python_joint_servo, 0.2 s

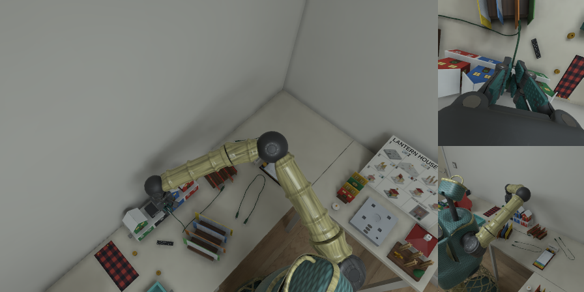R joints 119 2 62 88 127 70 -122, 680 212 205, -8 -2 -100, -22 98 0, 10. Torso joints 615. Camera 165 253 1568, 42 -27 -87, -53 -85 0
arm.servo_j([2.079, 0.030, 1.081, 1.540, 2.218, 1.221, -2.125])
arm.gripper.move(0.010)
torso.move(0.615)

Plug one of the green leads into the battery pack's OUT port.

arm.servo_j([2.022, -0.019, 1.060, 1.531, 2.210, 1.184, -2.098])
arm.gripper.move(0.000)
